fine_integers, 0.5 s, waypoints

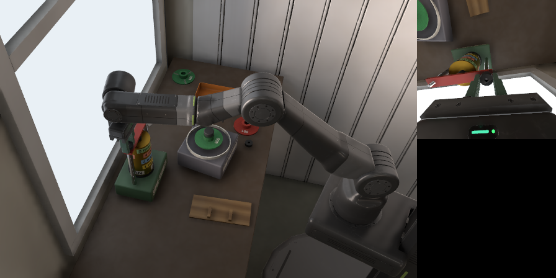R 722 274 261, 0 0 -100, -23 97 0, 28. Camera 124 905 1250, 31 -59 -75, -87 -50 3
72232,27352,26084,-3562,31186,5,2795

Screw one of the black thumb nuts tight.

72184,27310,26062,2762,31274,-41,1576
